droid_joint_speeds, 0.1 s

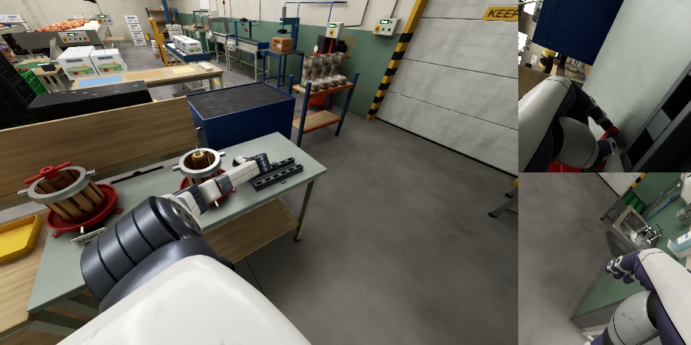R joints 112 67 -60 90 -96 106 -159, 490 -426 549, 0 0 -100, 100 0 0, 96, tips 15 -12 123, 21 106 124, 4 106 125, -13 107 122, -28 104 102. L joints 18 46 -14 73 -9 -88 64, 470 654 21, -31 35 -88, -35 -91 -24, 0, tips 17 -36 124, 16 -58 125, 6 -44 64, -10 -41 57, -21 -40 52. Torso joints 731. Head 50 43. Camera 104 63 649, 48 56 -68, 76 -65 0

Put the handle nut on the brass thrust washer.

[0.00, 0.00, 0.00, 0.01, 0.00, 0.00, 0.00, 0.00, 0.000, 0.000, 0.000, 0.000, 0.000, 0.000, 0.000, 0.000, 0.000, 0.000, 0.000, 0.000, 0.000, 0.000, 0.000, 0.27, -0.09, -0.08, -0.33, -0.07, 0.13, -0.07, 1.00, 0.000, 0.000, 0.000, 0.000, 0.000, 0.000, 0.001, -0.011, -0.015, 0.000, 0.000, 0.000, 0.000, 0.000, 0.000, 0.000, 0.00, 0.00]
